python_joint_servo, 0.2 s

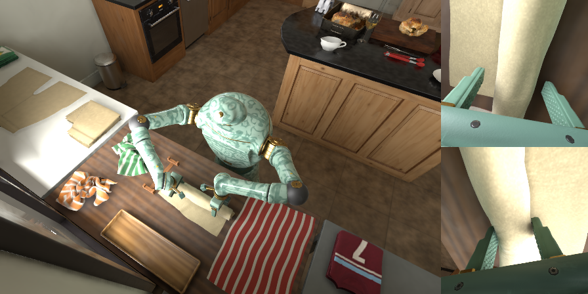R joints 138 24 -119 96 -78 98 -61, 497 -113 833, -36 0 -93, 93 -2 -36, 47. L joints 140 34 -111 122 -104 86 -33, 493 119 841, 14 -2 -99, -99 3 -14, 82. Torso joints 117. Base. Camera 857 311 1920, -51 -27 -81, -49 87 2
right.servo_j([2.402, 0.420, -2.081, 1.684, -1.358, 1.713, -1.069])
right.gripper.move(0.047)
left.servo_j([2.451, 0.598, -1.941, 2.135, -1.822, 1.506, -0.584])
left.gripper.move(0.082)
torso.move(0.117)
base.move(0.000, 0.000, 0.000)

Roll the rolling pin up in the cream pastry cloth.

right.servo_j([2.358, 0.371, -2.106, 1.540, -1.306, 1.862, -1.240])
right.gripper.move(0.038)
left.servo_j([2.468, 0.607, -1.962, 2.244, -1.990, 1.459, -0.420])
left.gripper.move(0.076)
